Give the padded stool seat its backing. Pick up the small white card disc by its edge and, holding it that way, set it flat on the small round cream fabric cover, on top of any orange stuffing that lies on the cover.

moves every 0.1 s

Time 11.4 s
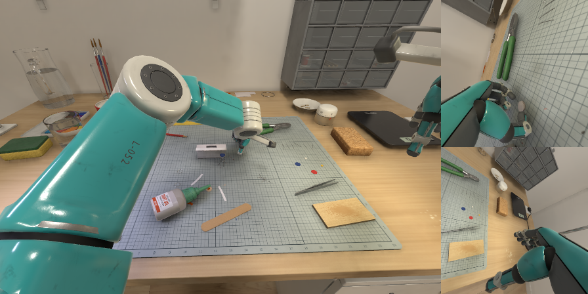C536 R557529297500600500569500573064t510492581i514569582m503570583r492570580l481569568e560511236 L514579357483598507476503403013t511485572i511453573m504471550r493474544l486475539e476522306

L499503498
L499503498
L499503498
L500499498
Li500501501
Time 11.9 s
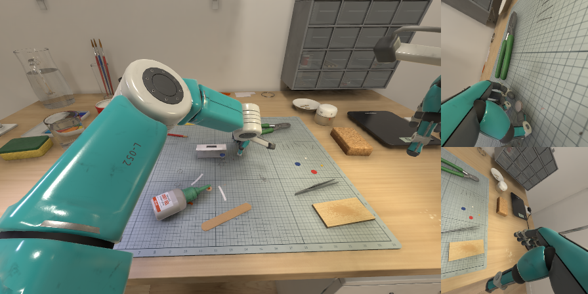C536 R557529298500600500569500573064t510492581i514569582m503570583r492570580l481569568e560511236 L514580358483598507477503403013t511485571i511452572m504471550r493474544l486475539e476523307

hold
hold
Lt501500501
hold
hold
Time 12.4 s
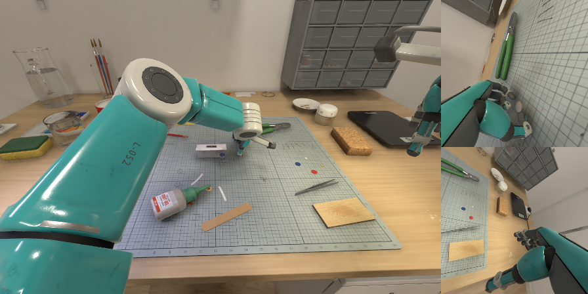C536 R557529297500600500569500573064t510492581i514569582m503570583r492570580l481569568e560511236 L514580357483598507477503403013t511485572i511453573m504471550r493474544l486475539e476523306

hold
hold
hold
hold
hold
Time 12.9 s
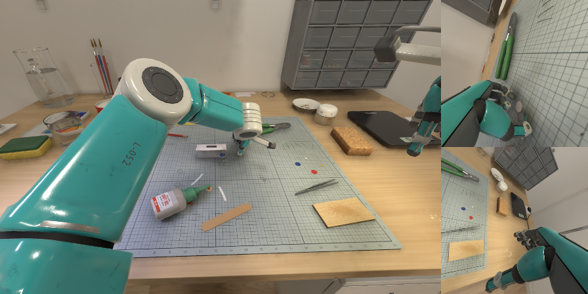C536 R557529297500600500569500573064t510492581i514569582m503570583r492570580l481569568e560511236 L514580357483598507477503403013t511485572i511453573m504471550r493474544l486475539e476523306

hold
hold
hold
hold
hold
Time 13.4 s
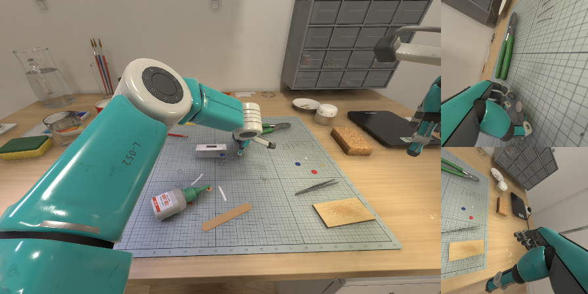C536 R557529297500600500569500573064t510492581i514569582m503570583r492570580l481569568e560511236 L514580357483598507477503403013t511485572i511453573m504471550r493474544l486475539e476523306

hold
hold
hold
hold
Lt501501500
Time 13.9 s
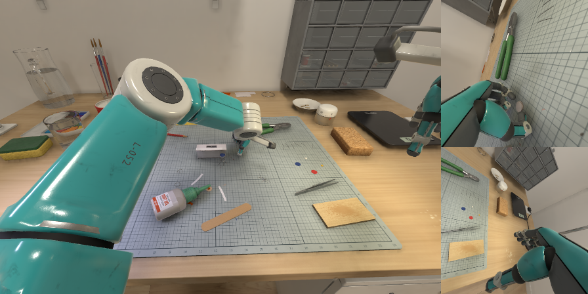C536 R557529297500600500569500573064t510492581i514569582m503570583r492570580l481569568e560511236 L514580357483598507477503403013t511485572i511453573m504471550r493474544l486475539e476523306

hold
hold
Li499500500
hold
hold
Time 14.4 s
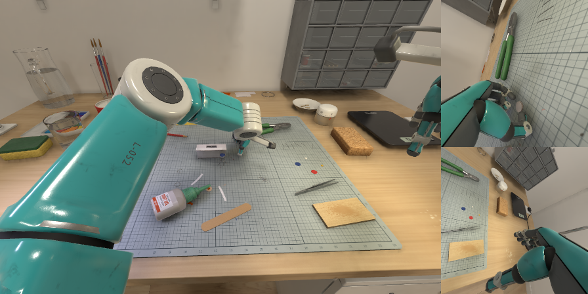C536 R557529297500600500569500573064t510492581i514569582m503570583r492570580l481569568e560511236 L514580357483598507477503403013t511485572i511453573m504471550r493474544l486475539e476523306

hold
hold
Lt500497501i500503500
Lt500495500i500505500
hold
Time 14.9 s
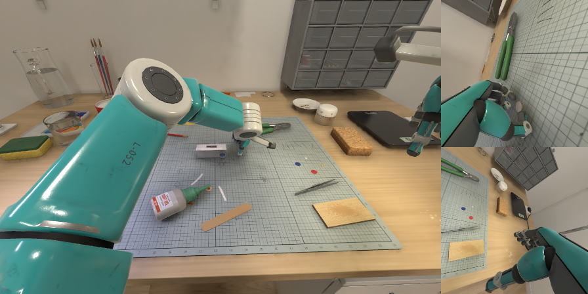C536 R557529297500600500569500573064t510492581i514569582m503570583r492570580l481569568e560511236 L514580357483598507476503403010t511484572i511455573m504471550r493474544l486475539e476523306

Li500505500
Lt500498500i500505500
hold
Lt500498500i500504500
Lt500501499i500501499
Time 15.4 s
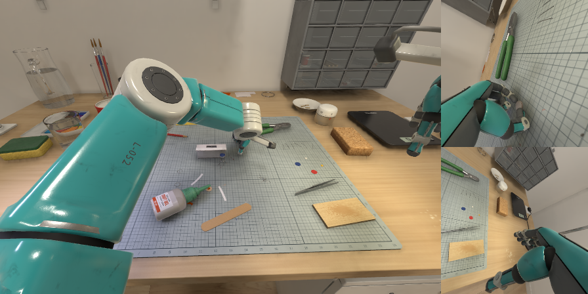C536 R557529297500600500569500573064t510492581i514569582m503570583r492570580l481569568e560511236 L514580357483598507477503403004t511480572i512460573m504471549r493474544l486475539e476523306

L499500498t501497499i501504498m500500498r500500499l500500499
Lt501496498i501505497r500500498l500500498
L499499498i501505498m500500498
L499497498t501495498m500500498r500500498
L499494498m500500498r500500498l500500498
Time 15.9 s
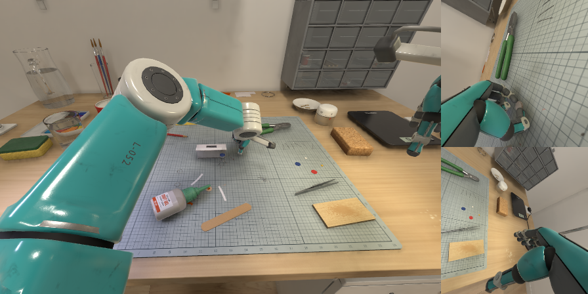C536 R557529297500600500569500573064t510492581i514569582m503570583r492570580l481569568e560511236 L514580357483598507476503403004t511480572i512461572m504471547r494474542l486475538e476523306

L499491498m500500498
L499489498i501505498m500500498r500500498
L500488498
L500488498
L500492497m500500498r500499499l500499499
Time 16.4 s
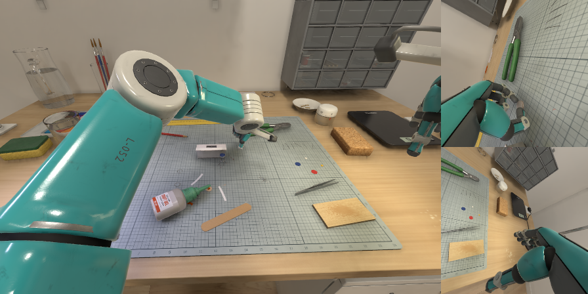C536 R557529297500600500569500573064t510492581i514569582m503570583r492570580l481569568e560511235 L514575357483598507476503403004t512480572i512461573m504471544r494474539l486475536e475520306

L499496497
hold
hold
L498493494500496500500
L495487488500491500500
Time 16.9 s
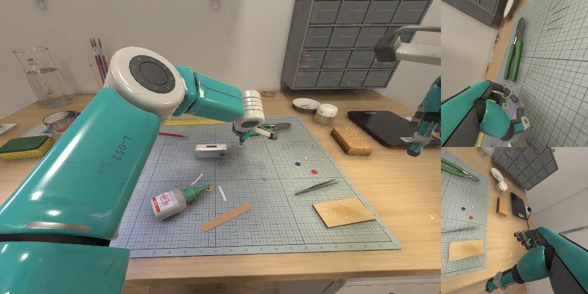C536 R557529297500600500569500573064t510492581i514569582m503570583r492570580l481569568e560511235 L514573357483598506479503402004t512480572i512461573m504471543r494473539l486474535e475519305

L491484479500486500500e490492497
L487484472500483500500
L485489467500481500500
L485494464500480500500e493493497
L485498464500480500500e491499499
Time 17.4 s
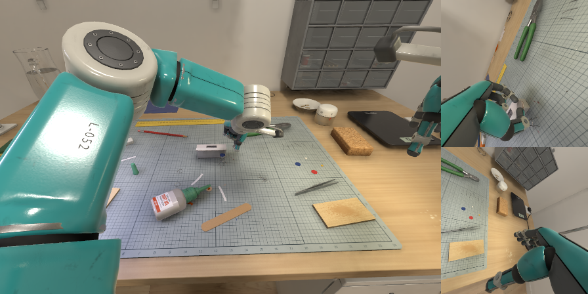C536 R557529297500600500569500573064t510492581i514569582m503570583r492570580l481569568e560511236 L507567343482598501509503400004t512480572i512461573m504471543r494473539l486474535e468514303

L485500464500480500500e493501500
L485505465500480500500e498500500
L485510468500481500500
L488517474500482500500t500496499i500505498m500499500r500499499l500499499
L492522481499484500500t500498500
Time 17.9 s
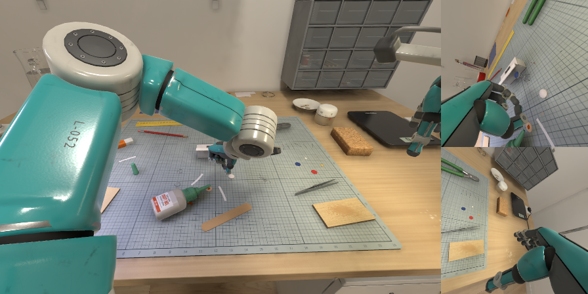C536 R557529297500600500569500573064t510492581i514569582m503570583r492570580l481569568e560511236 L500571326483598495543503410000t512476570i513466571m504471543r494473538l486473535e466514303

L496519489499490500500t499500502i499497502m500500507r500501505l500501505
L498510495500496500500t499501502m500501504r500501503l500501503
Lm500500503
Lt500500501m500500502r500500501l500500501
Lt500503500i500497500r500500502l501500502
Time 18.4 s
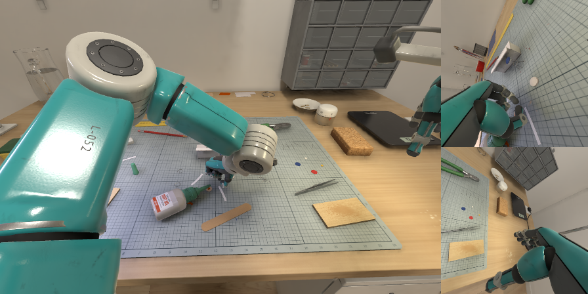C536 R557529297500600500569500573064t510492581i514569582m503570583r492570580l481569568e560511236 L499577324484598493551502414000t511476572i512462573m504472548r494473542l486474538e468516304

L503499502500504500500t500509500i499490500
L507500506500510500500i499491500
L510500509500515500500
L511500511501517500500
L511500511501516500500
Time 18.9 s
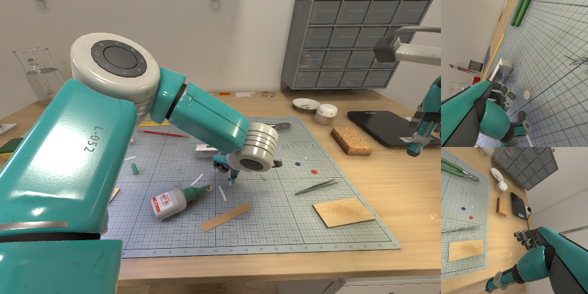C536 R557529297500600500569500573064t510492581i514569582m503570583r492570580l481569568e560511236 L503577328482598497531503405012t511485572i511453573m504472549r494473543l486474539e469516304

L509500509500514500500
L505500505500509500500
L502500501500504500500
hold
hold
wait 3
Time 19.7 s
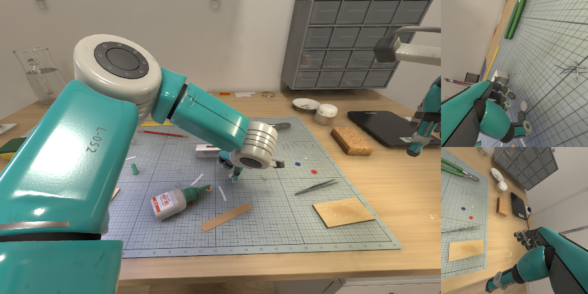C536 R557529297500600500569500573064t510492581i514569582m503570583r492570580l481569568e560511236 L505577331482598499520503402012t511485572i511453573m504472549r494473543l486474539e469517305

L500499500
hold
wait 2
L499500498
L499502498
L499504498501500499500
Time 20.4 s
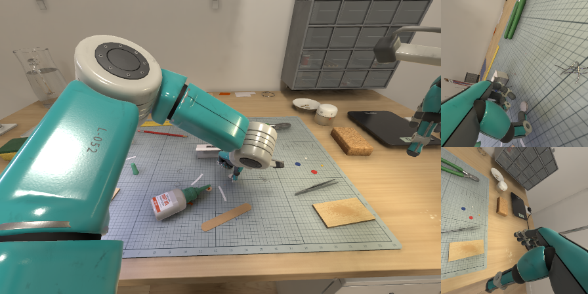C536 R557529297500600500569500573064t510492581i514569582m503570583r492570580l481569568e560511236 L505578331482598499520503402012t511485572i511453573m504472549r494473543l486474539e469517305

L500504498
L500503498500500500500
L499503499
L499503499
L499503498
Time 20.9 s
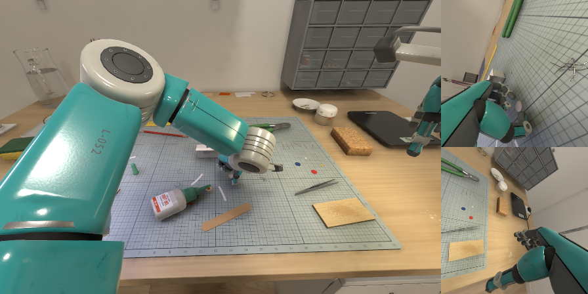C536 R557529297500600500569500573064t510492581i514569582m503570583r492570580l481569568e560511236 L505580331483598499520503402012t511485572i511453572m504472549r494473543l486474539e470518305

L500499499
hold
hold
L499499498t500500501
hold
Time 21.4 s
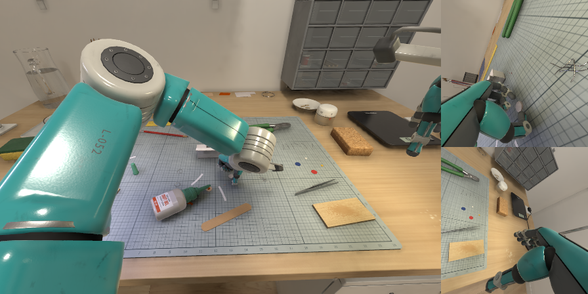C536 R557529298500600500569500573064t510492581i514569582m503570583r492570580l481569568e560511236 L505580331483598499520503402012t511485572i511453573m504472549r494473543l486474539e470518305

Lt499501501
hold
hold
hold
hold
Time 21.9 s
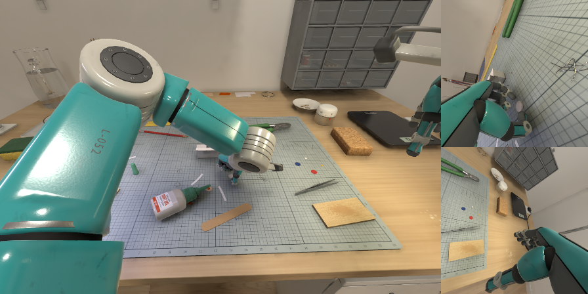C536 R557529298500600500569500573064t510492581i514569582m503570583r492570580l481569568e560511236 L505580331483598499520503402012t511485572i511453573m504472549r494473543l486474539e470518305

hold
hold
hold
hold
Lt499502500
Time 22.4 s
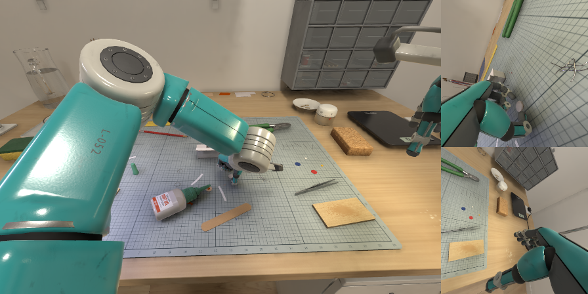C536 R557529298500600500569500573064t510492581i514569582m503570583r492570580l481569568e560511236 L505580331483598499520503402012t511485572i511453573m504472549r494473543l486474539e470518305

hold
hold
hold
hold
hold
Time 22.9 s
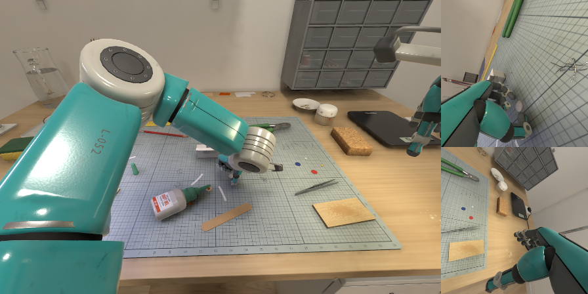C536 R557529297500600500569500573064t510492581i514569582m503570583r492570580l481569568e560511236 L505580331483598499520503402013t510486572i511453573m504472549r494473543l486474539e470518305

hold
hold
Lt500500501
hold
hold
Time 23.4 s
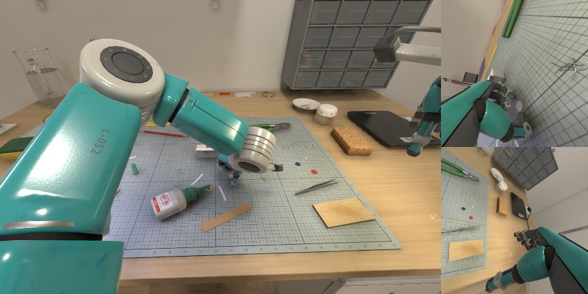C536 R557529297500600500569500573064t510492581i514569582m503570583r492570580l481569568e560511236 L505580331483598499520503402013t510486572i511453573m504472549r494473543l486474539e470518305

hold
hold
hold
Lt501495500i500504500
Li500505500
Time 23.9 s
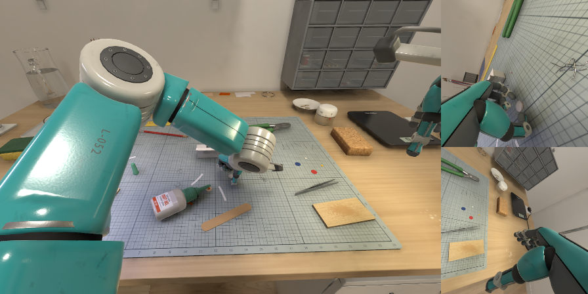C536 R557529298500600500569500573064t510492581i514569582m503570583r492570580l481569568e560511236 L505580331483598499520503402012t510485572i511454573m504472549r494473543l486474539e470518305

hold
Li501505500
Li500505500
Lt500498500
Lt500501500i500501500
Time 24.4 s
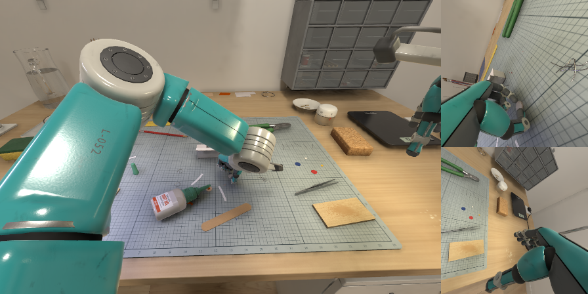C536 R557529298500600500569500573064t510492581i514569582m503570583r492570580l481569568e560511236 L505580331483598499520503402005t511481572i512460573m504472549r494473543l486474539e470518305

Lt500498499i500503499l500500499
Lt501496498i501505497m500500498r500500498l500500498
L500497498
L500494498t501494498i501506498m500500498
L500491499m500500498r500500498l500500498
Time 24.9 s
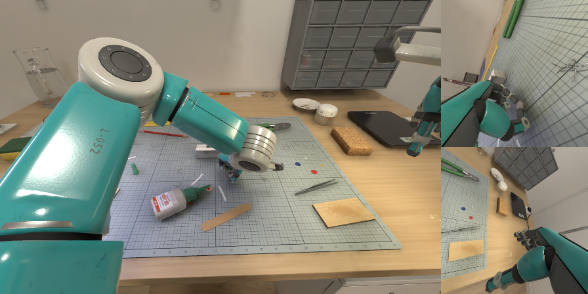C536 R557529298500600500569500573064t510492581i514569582m503570583r492570580l481569568e560511236 L505579331483598499520503402004t511481572i512461572m504472547r494473541l486474538e469517305

L499489499m500500498
L499488498m500500498r500500498
L500489498
L500492498
Lm500500498r500499499l500499499
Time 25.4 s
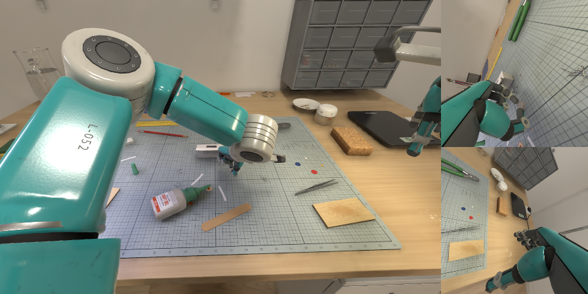C536 R557529297500600500569500573064t510492581i514569582m503570583r492570580l481569568e560511236 L505574331483598499520503402004t511481572i512461573m504472544r494473539l486474536e468515304

hold
hold
L497501496500496500500
L494503493500491500500
L492504490500488500500
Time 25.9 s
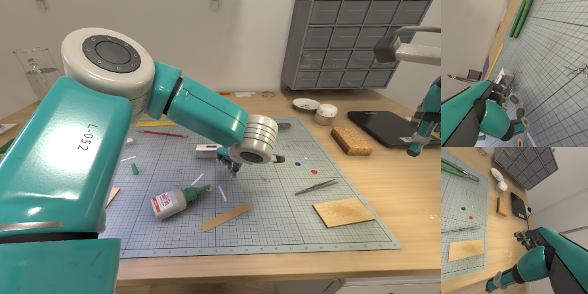C536 R557529297500600500569500573064t510492581i514569582m503570583r492570580l481569568e560511236 L504575330483599498526503403004t511480572i512461573m504472543r494472538l486473535e468515304

L490505488500486500500
L490506488501485500500
L490505488500486500500
L492504490500489500500
L494503493500493500500
